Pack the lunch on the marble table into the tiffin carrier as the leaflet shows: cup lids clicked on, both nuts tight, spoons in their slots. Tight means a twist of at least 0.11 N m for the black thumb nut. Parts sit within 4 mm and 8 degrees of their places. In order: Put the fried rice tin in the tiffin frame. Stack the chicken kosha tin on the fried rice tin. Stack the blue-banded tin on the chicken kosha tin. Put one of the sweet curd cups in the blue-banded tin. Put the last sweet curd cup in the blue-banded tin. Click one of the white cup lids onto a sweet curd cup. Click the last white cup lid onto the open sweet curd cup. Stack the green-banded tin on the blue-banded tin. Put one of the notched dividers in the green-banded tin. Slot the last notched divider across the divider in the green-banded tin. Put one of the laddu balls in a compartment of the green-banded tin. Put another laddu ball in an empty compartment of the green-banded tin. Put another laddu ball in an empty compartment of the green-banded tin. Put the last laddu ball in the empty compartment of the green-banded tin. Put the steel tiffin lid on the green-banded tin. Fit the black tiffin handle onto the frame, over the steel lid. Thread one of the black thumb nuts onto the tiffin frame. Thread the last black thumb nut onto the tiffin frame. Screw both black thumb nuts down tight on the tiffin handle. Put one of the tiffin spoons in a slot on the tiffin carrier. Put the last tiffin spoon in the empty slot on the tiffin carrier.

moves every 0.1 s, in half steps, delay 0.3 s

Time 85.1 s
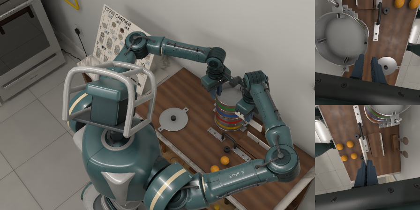C552 R554783446500600500576500565002e562730370 L530789485504600500417503445017e458735507

R497502610500498500500 L395486550497422503500e395490535
R520502616 L395486550497422503500e393494528
R528506613 L397486551497424503500e392496519
R527526596 L397486551496424502500e390502512
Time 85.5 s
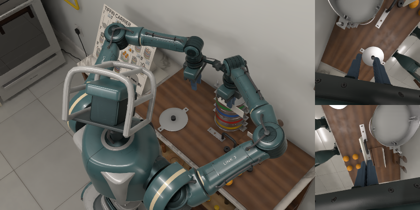C552 R542781463500600499575500566002e556727387 L510784495504600500456502410033e439730516

R522546576503498500500 L399486548497426500500e394508505
R517554545 L417488540499440502500e413510500
R510550519501500498500 L441492529499456502500e443506496
R507532504 L470496514500476503500e473504498
